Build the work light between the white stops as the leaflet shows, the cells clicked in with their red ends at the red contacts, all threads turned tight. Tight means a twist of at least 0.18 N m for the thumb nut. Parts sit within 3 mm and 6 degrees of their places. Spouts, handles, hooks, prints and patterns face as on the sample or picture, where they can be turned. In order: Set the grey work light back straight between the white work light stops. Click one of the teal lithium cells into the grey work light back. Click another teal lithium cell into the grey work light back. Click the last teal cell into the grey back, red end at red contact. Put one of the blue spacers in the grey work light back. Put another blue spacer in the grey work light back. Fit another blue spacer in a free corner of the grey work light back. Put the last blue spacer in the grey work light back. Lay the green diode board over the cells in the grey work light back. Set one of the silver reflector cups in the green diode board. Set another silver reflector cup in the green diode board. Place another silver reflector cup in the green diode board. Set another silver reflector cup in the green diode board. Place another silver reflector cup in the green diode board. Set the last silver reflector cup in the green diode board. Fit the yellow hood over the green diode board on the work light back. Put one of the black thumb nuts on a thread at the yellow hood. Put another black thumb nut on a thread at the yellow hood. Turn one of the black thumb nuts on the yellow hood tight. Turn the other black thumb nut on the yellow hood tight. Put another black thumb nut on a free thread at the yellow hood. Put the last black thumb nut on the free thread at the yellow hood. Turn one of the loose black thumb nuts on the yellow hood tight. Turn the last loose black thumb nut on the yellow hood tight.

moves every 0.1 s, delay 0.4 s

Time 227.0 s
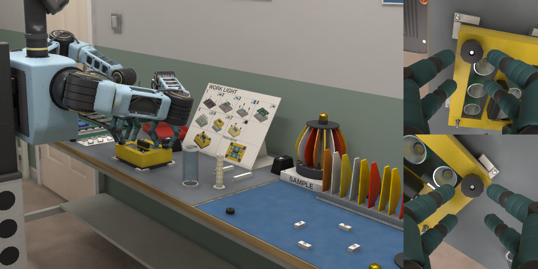C515 R470625701500600500600500504031t519477631i519524631m481523631r481477631e482577625 L433626712500600500555500583032t519524631i519476631m481476631r481523631e369547747

R505507507501441499500 L495507508500439500500
R502504504501462500500 L497504505500461500500
L498502501500481500500
R500500500
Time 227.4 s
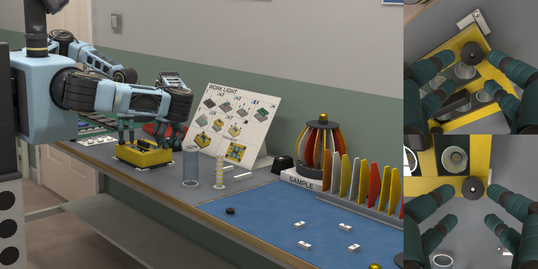C515 R473627702499600500567500575031t519477631i519524631m481523631r481477631e482575626 L433627716500600500476500597032t519524631i519476631m481476631r481523631e368546747

L499500499
hold
R499500499
hold
